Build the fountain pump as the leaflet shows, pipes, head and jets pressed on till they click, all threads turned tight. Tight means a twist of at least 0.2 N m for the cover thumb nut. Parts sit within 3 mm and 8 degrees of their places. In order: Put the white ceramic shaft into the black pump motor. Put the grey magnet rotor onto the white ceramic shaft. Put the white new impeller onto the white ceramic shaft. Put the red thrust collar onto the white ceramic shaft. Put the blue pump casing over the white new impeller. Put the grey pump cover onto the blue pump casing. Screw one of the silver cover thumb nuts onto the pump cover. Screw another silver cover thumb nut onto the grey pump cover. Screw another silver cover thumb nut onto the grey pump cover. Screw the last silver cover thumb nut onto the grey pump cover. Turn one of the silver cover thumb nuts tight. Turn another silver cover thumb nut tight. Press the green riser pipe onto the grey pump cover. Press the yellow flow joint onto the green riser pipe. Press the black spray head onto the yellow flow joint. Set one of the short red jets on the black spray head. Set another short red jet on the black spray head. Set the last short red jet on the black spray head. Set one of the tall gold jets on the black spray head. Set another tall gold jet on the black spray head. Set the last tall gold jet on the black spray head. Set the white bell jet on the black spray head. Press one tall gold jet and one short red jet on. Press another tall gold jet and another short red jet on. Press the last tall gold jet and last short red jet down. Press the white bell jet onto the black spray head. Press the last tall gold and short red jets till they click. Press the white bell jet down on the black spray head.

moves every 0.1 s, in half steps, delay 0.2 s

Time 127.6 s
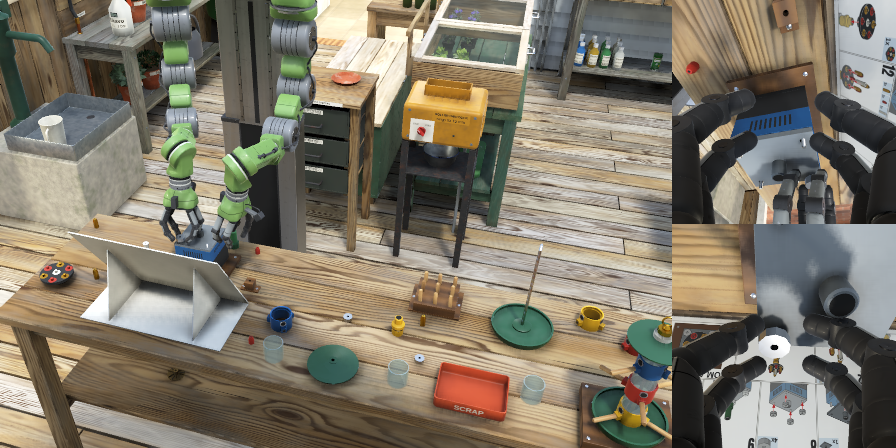C535 R387780631496598480598500481026t519480646i518522646m482523646r482477647e379735718 L428773621482598511448500415043t518530646i518470647m482471646r482530647e460727687

R482498460
R484500463t500498500i500491499
R522498479i500489498
R562498500
R552496523i500499499
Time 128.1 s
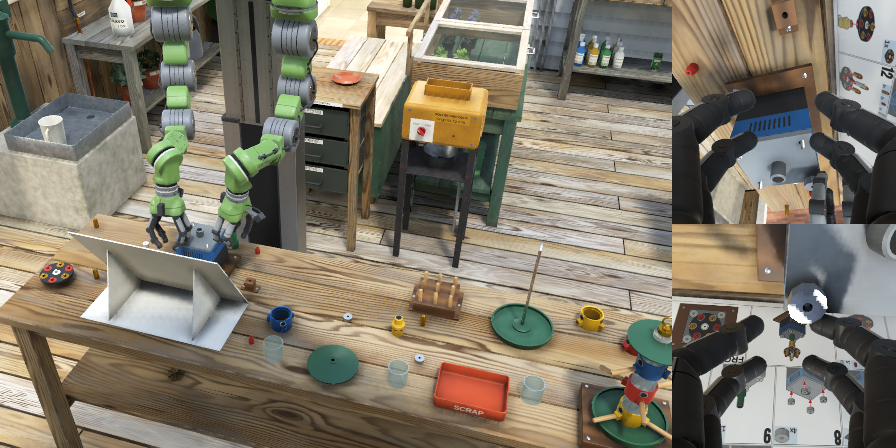C535 R385780622496598481598500481029t518477646i518523647m482523646r482477647e379732710 L428773620483598511448500415043t518530646i518470647m482471646r482530647e460727687

R521496537i500502500
R516500545t501505499
R516498541t501510498
R480498525t501511498
R438498505t501508498
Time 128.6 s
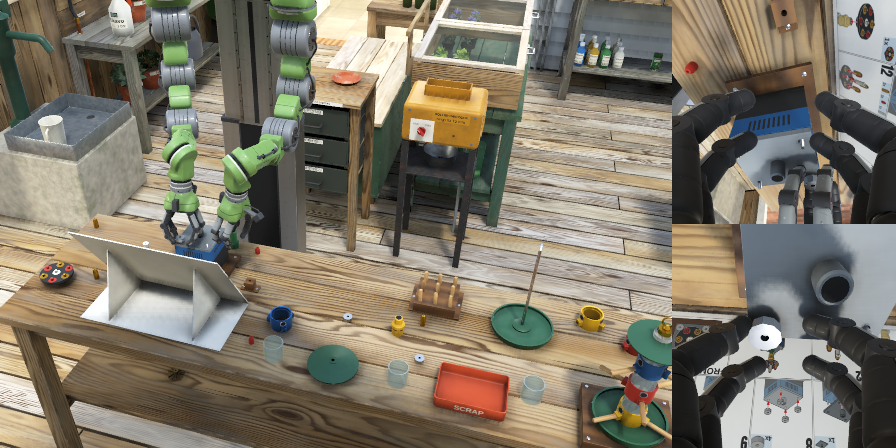C535 R393780631496598480598500481030t518477647i518522646m482523646r482477647e381734717 L428773621483598511448500415043t518530646i518470647m482471646r482530647e460727687

R449500483t500501500
R481500467t500498501
R484498459i500496500
R482500464i500491499
R520500479t500499500i500490499
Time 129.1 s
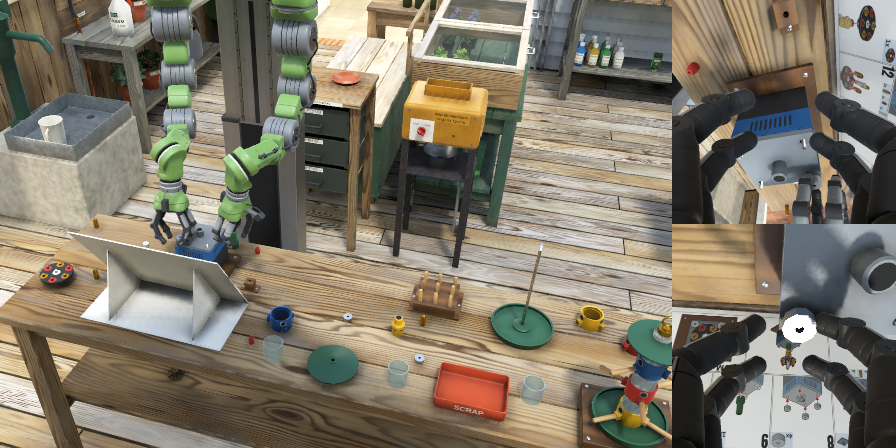C535 R384780624496598481598500481035t519479647i518529648m482523646r482477647e379733713 L428773621482598511448500415043t518530646i518470647m482471646r482530647e460727687

R562498500i500492499
R551496521i500499500
R521496537i500501500
R516500545i500502500
R516500541t501509498
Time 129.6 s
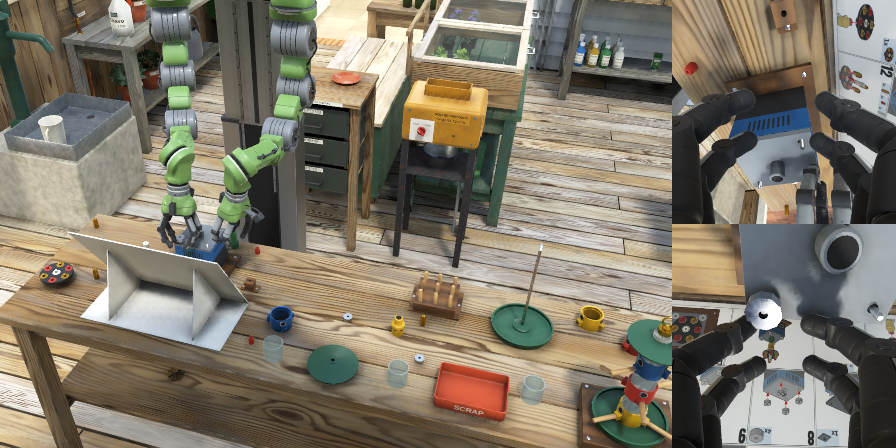C535 R391780625496598480598500481035t518470648i518521647m482523646r482477647e381733713 L428773621482598511448500415043t518530646i518470647m482471646r482530647e460727687

R480498525t500510498
R440498506t500507498
R449502485t500501500
R479500467t500498500
R484498459t500498501
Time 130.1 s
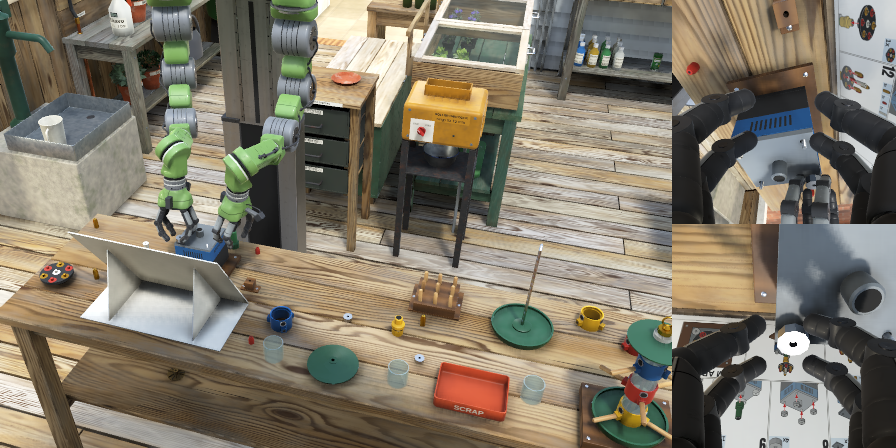C535 R385780630497598481598499481030t519480646i518526647m482523646r482477647e379735717 L428773621482598511448500415043t518530646i518470647m482471646r482530647e460727687

R477500462i500491498
R479498480i500489498
R492498497
Ri500499500
Ri500502500
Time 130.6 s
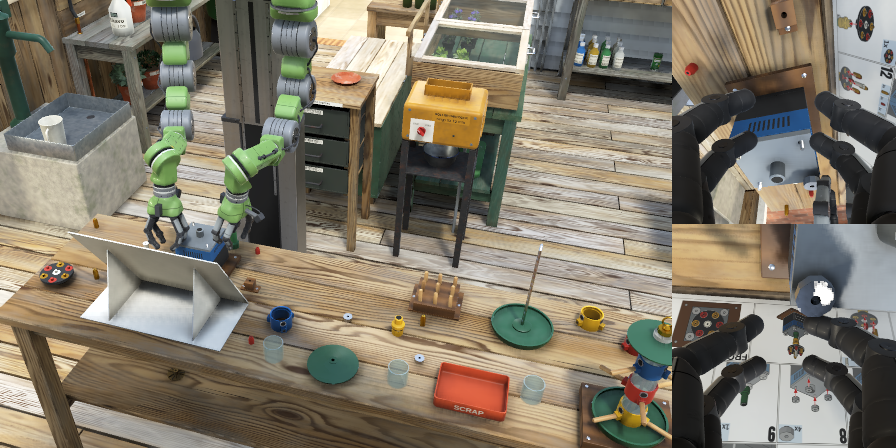C535 R381780622496598481598500481027t519478647i518521646m482523646r482477647e378733711 L428773620482598511448500415043t518530646i518470647m482471646r482530647e460727687

R501498504
Ri500502501
R501500502
R503500501
hold
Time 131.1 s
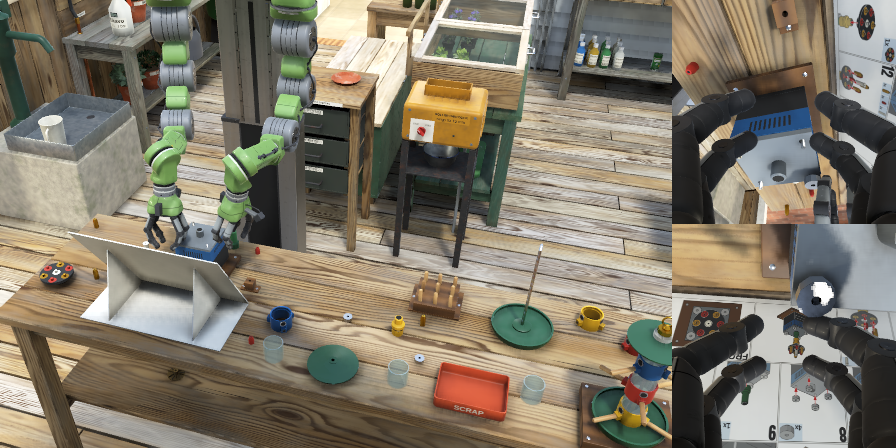C535 R382780623496598480598500481029t519478647i518523647m482523646r482477647e378733711 L428773621482598511448500415043t518530646i518470647m482471646r482530647e460727687

hold
hold
R539498502
R572500504
R554500518
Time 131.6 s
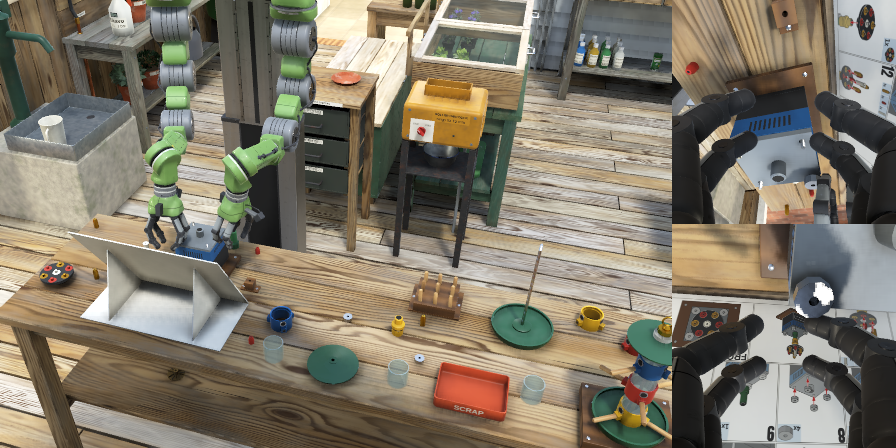C535 R385780623496598480598500481029t519478647i518523647m482523646r482477647e379732711 L428773621483598511448500415043t518530646i518470647m482471646r482530647e460727687

R518498536
R514502548t501506498
R517500545t501510497
R480500527t501513497
R440498506t500510498
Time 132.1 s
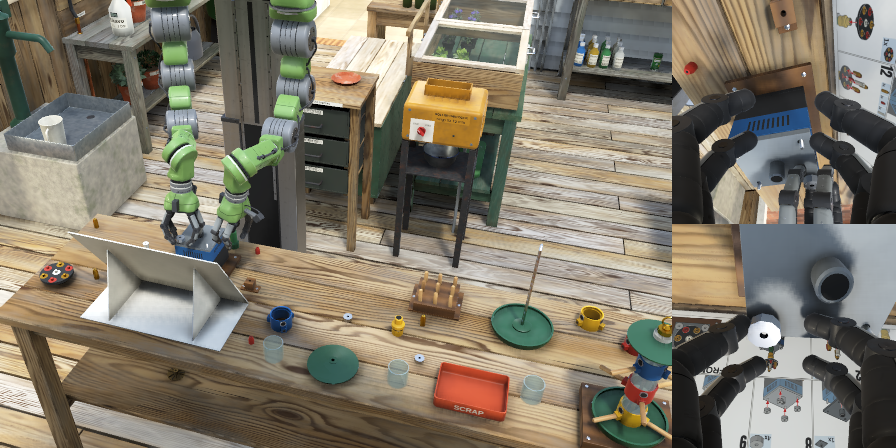C535 R393780631496598480598500481031t518476646i518523647m482523646r482477647e381735717 L428773621483598511448500415043t518530646i518470647m482471646r482530647e460727687

R449502483t500501500
R478500466t500497501
R482498460i500497499
R484498465i500492498
R522498481i500491498
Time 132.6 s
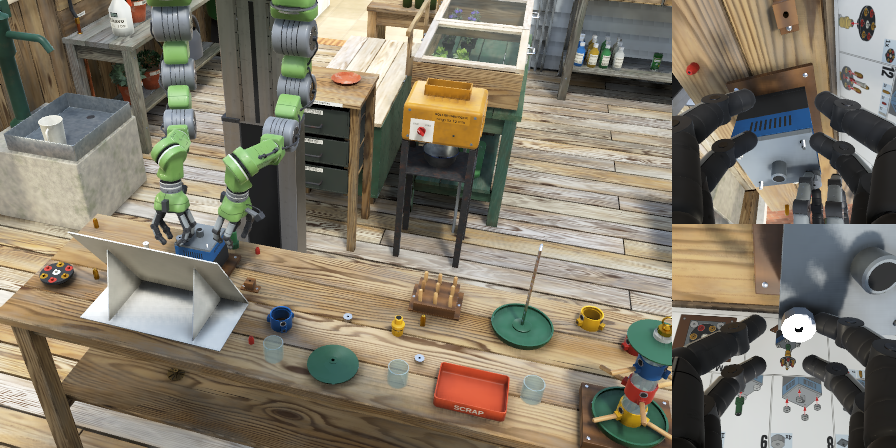C535 R384780625497598481598500481035t519479646i518529648m482523646r482477647e379733713 L428773621482598511448500415043t518530646i518470647m482471646r482530647e460727687

R562498500
R551496521i500499500
R519498538i500501500
R516502547e500506534 Le499502496
R519500542t501509498
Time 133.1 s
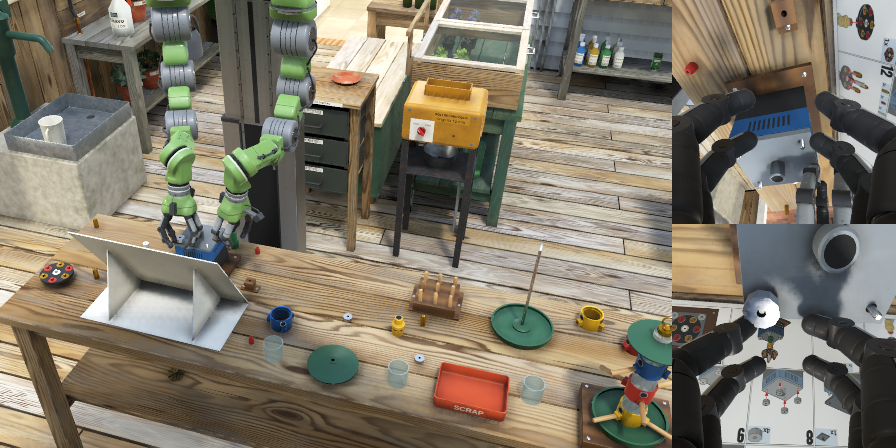C535 R391780625496598480598501481036t518470648i518521646m482523646r482477647e381734713 L428773621482598511448500415043t518530646i518470647m482471646r482530647e460727687

R480500527t501512497
R438500507t500510498
R450500483t500501500
R481498467t500497501
R484498459i500497500
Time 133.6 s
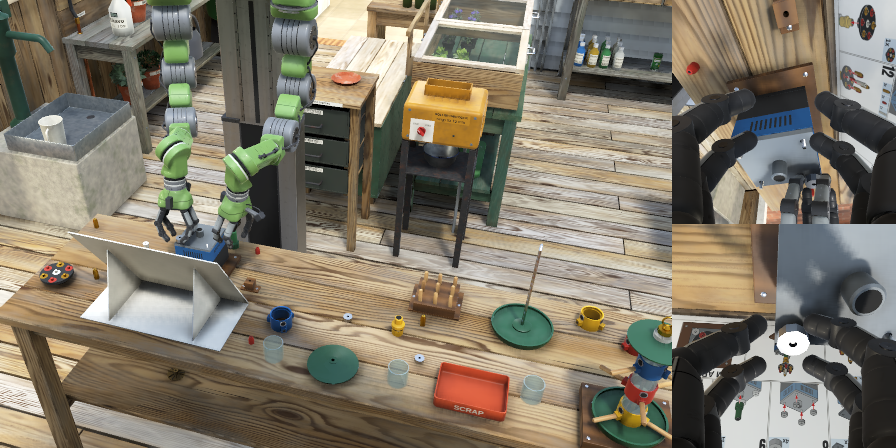C535 R386781630497598481598499481028t519481646i518525647m482523646r482477647e379734717 L428773621482598511448500415043t518530646i518470647m482471646r482530647e460727687

R484500463i500493499
R522498479i500491499
R562498500i500494499
R551496521i500499500
R519496538
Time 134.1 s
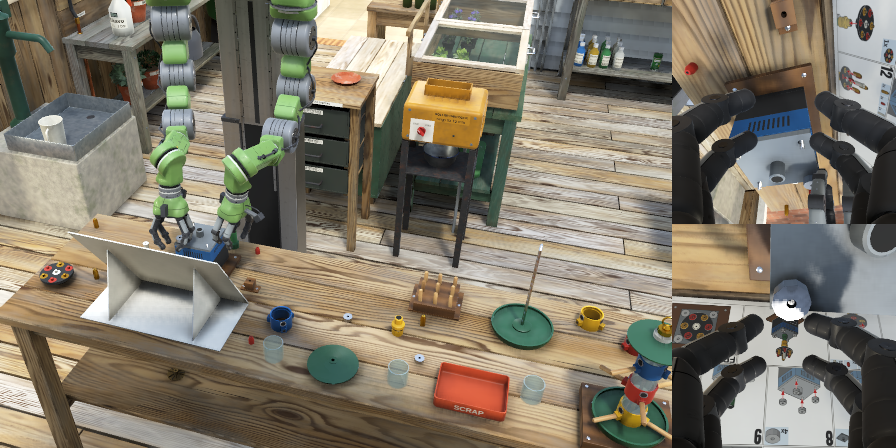C535 R390781622496598481598500481028t519478647i518521647m482523646r482477647e381732710 L428773620483598511448500415043t518530646i518470647m482471646r482530647e460727687

R516500547
R519500542t501510498i500501500
R480498525t500512497
R438498507t500509497
R449502485t500501500
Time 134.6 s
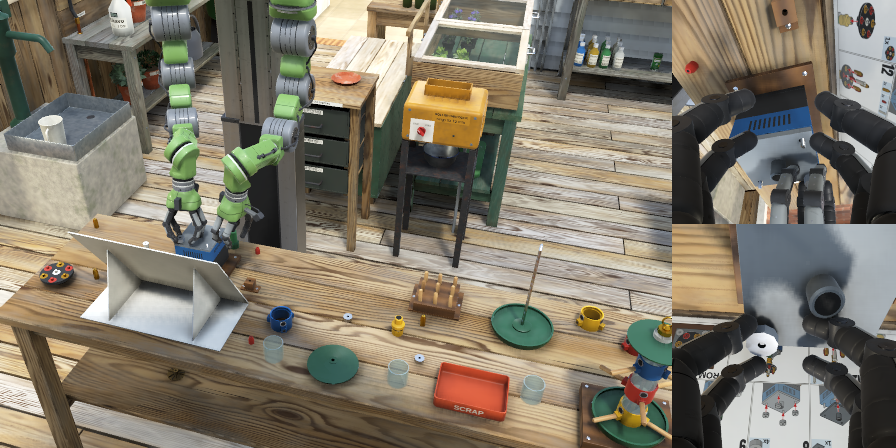C535 R391780631496598480598500481028t519478646i518522647m482523646r482477647e380734718 L428773621482598511448500415043t518530646i518470647m482471646r482530647e460727687

R481500467t500497501
R484498459
R484500463i500493499
R522498479i500491498
R561498498
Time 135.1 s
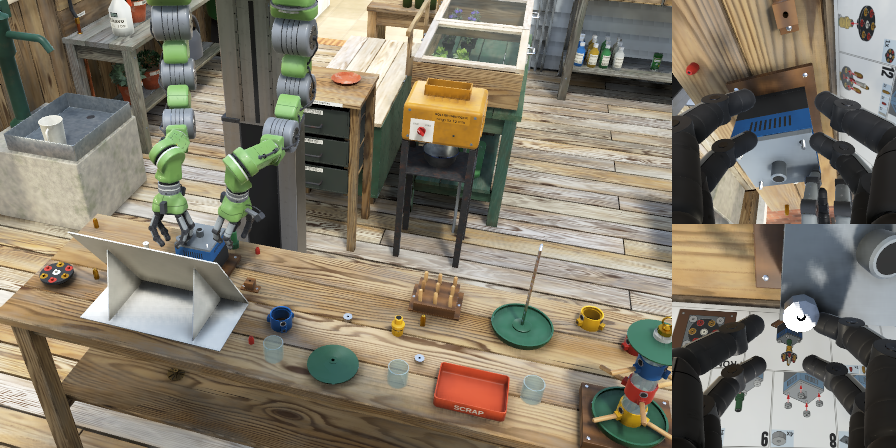C535 R384781623496598481598500481032t519478646i518526647m482523646r482477647e378732711 L428773621482598511448500415043t518530646i518470647m482471646r482530647e460727687

R551496521i500499500
R520498540
R516500547
R519500542t501510498i500501500
R480500525t501512498
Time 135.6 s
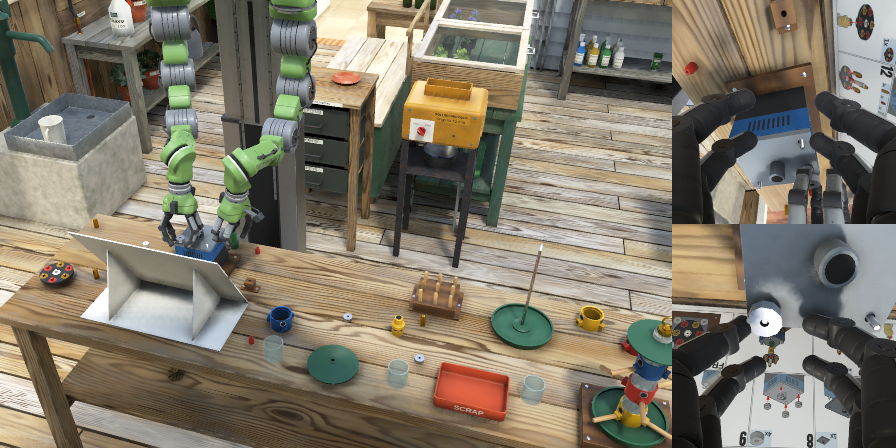C535 R392780628496598480598500481037t518469648i518522647m482523646r482477647e381734715 L427773621483598511448500415043t518530646i518470647m482471646r482530647e460727687

R438498507t500510498
R449500485t500501500
R481500467t500497500
R484498459i500497500
R483498462i500492499
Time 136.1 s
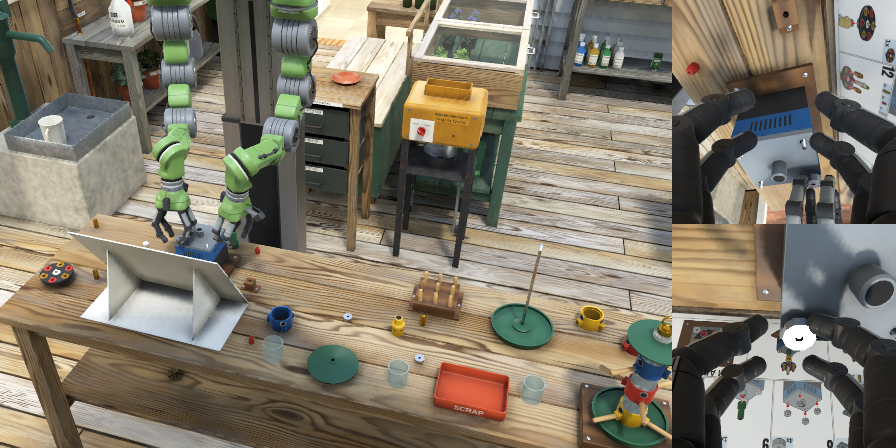C535 R385780627497598481598500481035t519479646i518530648m482523646r482477647e379734715 L428773621482598511448500415043t518530646i518470647m482471646r482530647e460727687

R522500479i500490498
R563498497
R551496521i500499500
R520498540
R515502550i500502500
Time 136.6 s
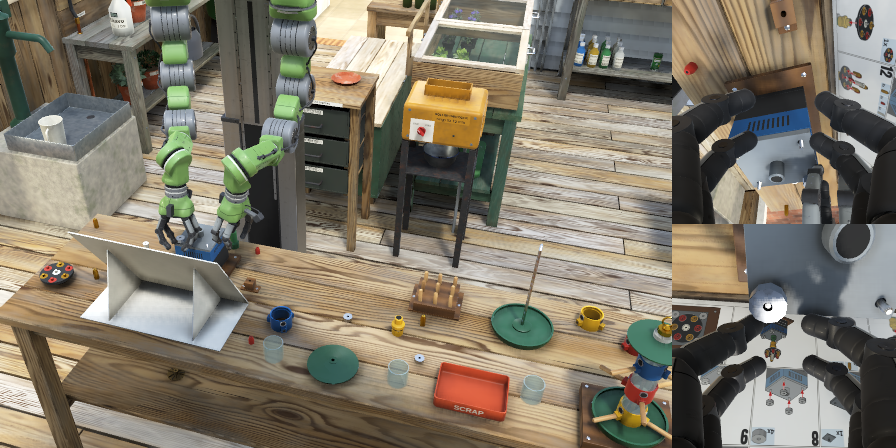C535 R391780623496598480598500481031t518473647i518521646m482523646r482477647e381732711 L428773621483598511448500415043t518530646i518470647m482471646r482530647e460727687

R518500547t501509499i500501500
R481498529t501513498
R440498506t500510498
R449502485t500501499
R481500467t500498500
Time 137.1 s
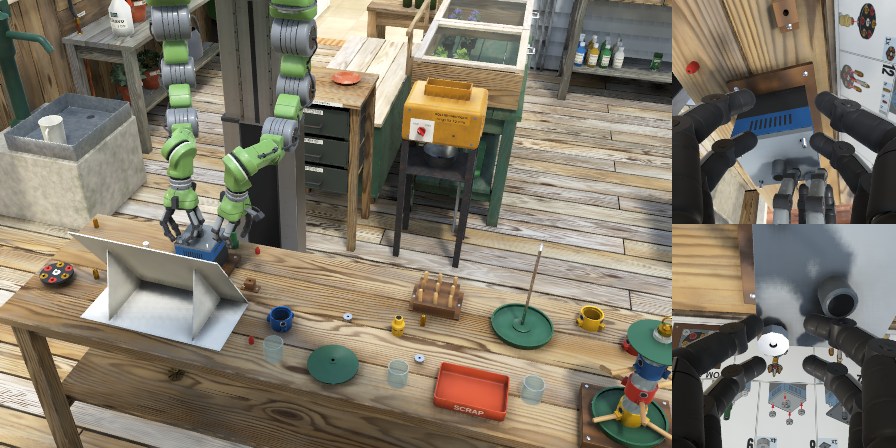C535 R386780631496598480598500481026t518481646i518523646m482523646r482477647e379735718 L428773621482598510448500415043t518530646i518470647m482471646r482530647e460727687

R483496457t500497501
R475496458t500498501i500493499
R481500479i500491498
R492498497i500493499
Ri500498500
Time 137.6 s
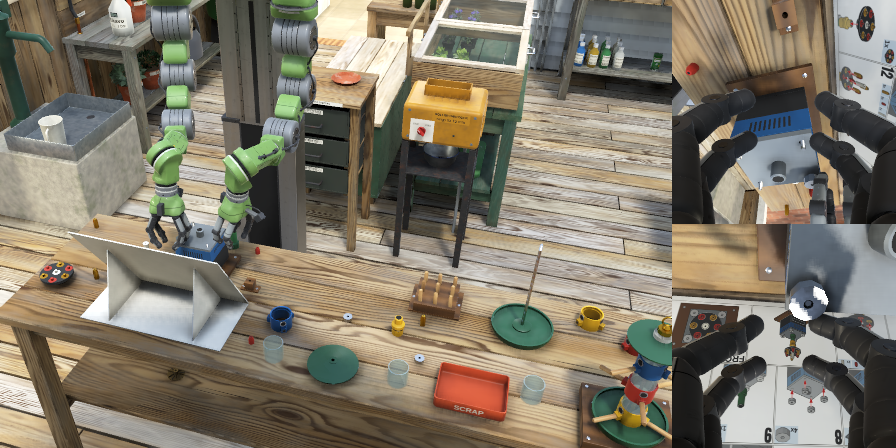C535 R382781622496598481598500481028t518478647i518522646m482523646r482477646e378732711 L428773620482598511448500415043t518530646i518470647m482471646r482530647e460727687

Ri500501500
hold
hold
R540500499
R574500503
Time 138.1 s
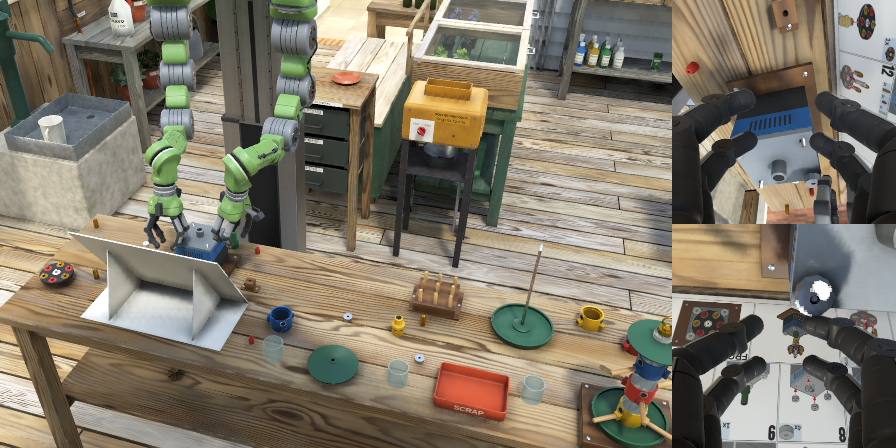C535 R383780623496598480598500481028t518478647i518522646m482523646r482477647e378732711 L428773621482598511448500415043t518530646i518470647m482471646r482530647e460727687

R555498520
R519498538
R514502548t501506498
R516502547t502510497
R480498531t502513497
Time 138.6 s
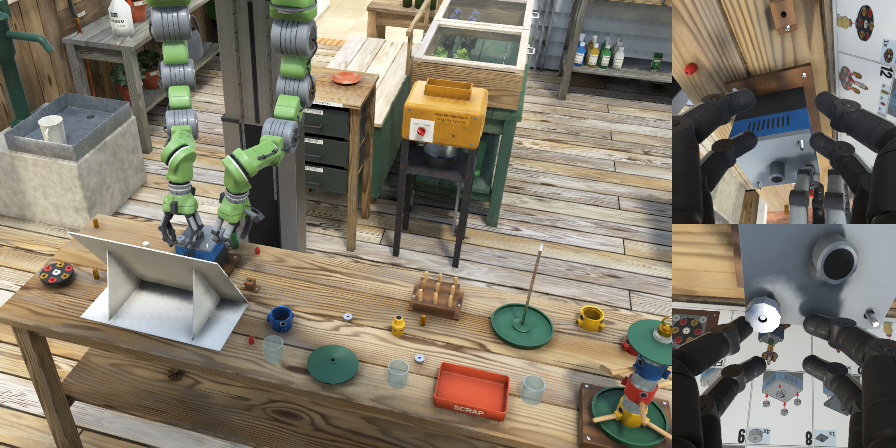C535 R392781627496598480598500481038t517468648i518522646m482523646r482477647e381734715 L428773620483598511448500415043t518530646i518470647m482471646r482530647e460727687

R441498508t501511497
R450500483t500501500
R480500465t499497501
R484498459i500497500
R481498462i500493499
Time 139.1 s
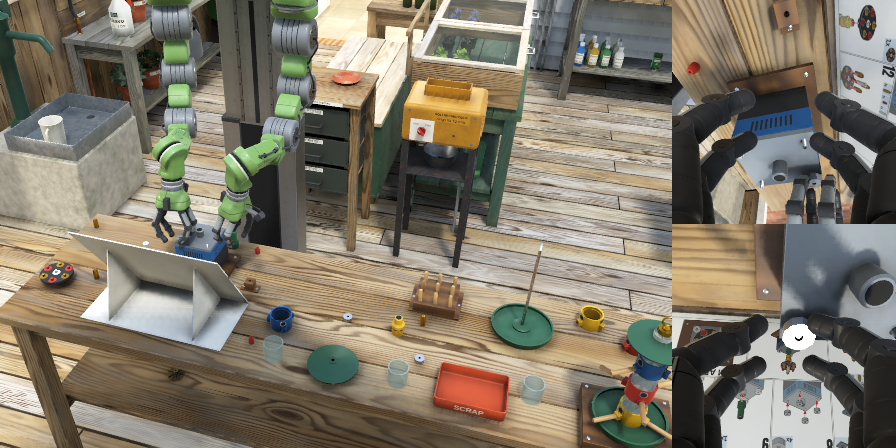C535 R386780628497598481598500481033t519480646i518529647m482523646r482477646e379734715 L428773621482598511448500415043t518530646i518470647m482471646r482530647e460727687

R521498481i500491499
R563498501i500495499
R551496521i500499500
R521498537i500501500
R516500545t501505499
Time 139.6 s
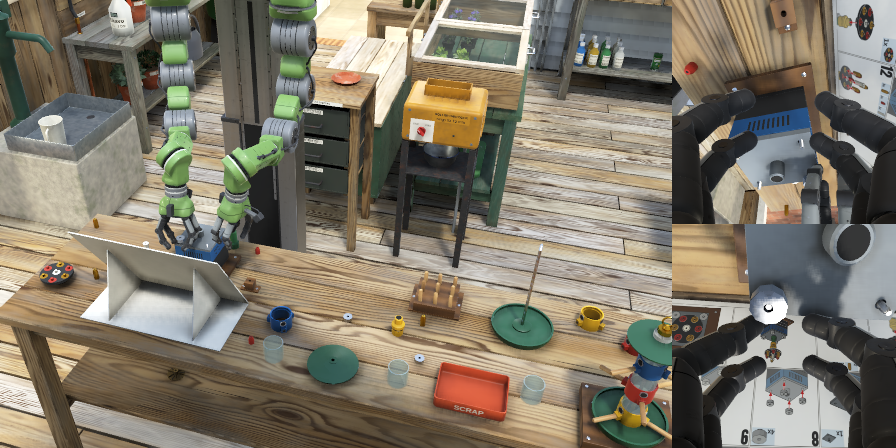C535 R391780624495598480598501481034t517471648i518521646m482523646r482477647e381732711 L428773621483598511448500415043t518530646i518470647m482471646r482530647e460727687

R517502545t502510498
R481498529t502513497
R439498509t501510498
R449500485t500501500
R480500465t499497501
